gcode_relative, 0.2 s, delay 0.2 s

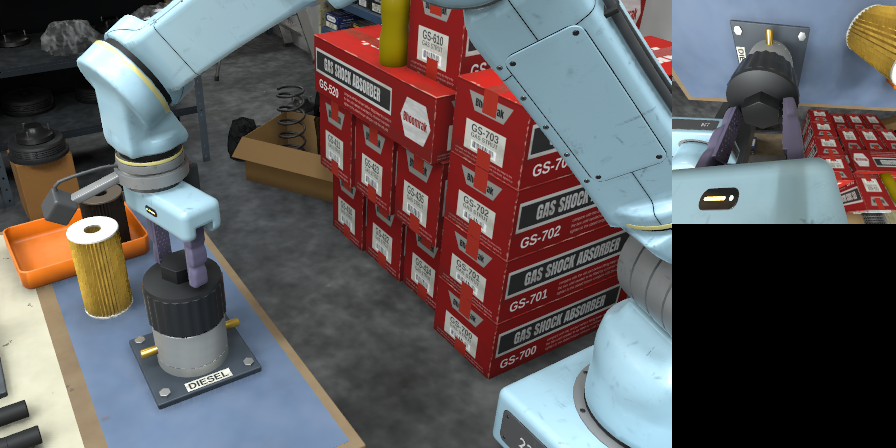R 467 -327 133, 0 0 -100, 29 -96 0, 50. Base. Camera 602 270 524, -42 -74 -52, -87 50 0

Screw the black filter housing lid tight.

G91 G1 X5.7 Y8.0 Z0.0 A0.0 B0.0 C23.7 S49.8
